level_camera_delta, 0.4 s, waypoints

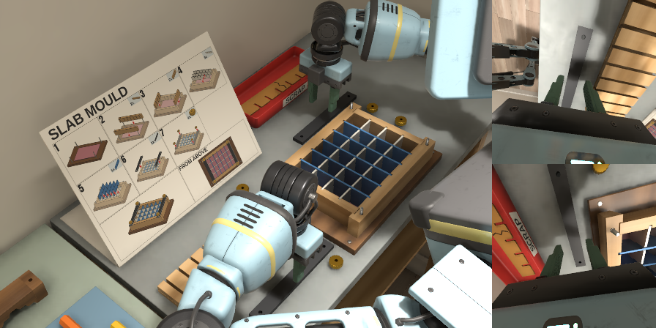R 156 906 1126, 0 100 0, 76 0 -65, 44. L 52 907 658, 1 100 0, -76 1 65, 38. Base. Camera 971, -2 70 71, 100 2 0

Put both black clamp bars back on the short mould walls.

R505525510 L505525505500500500506 B500500500
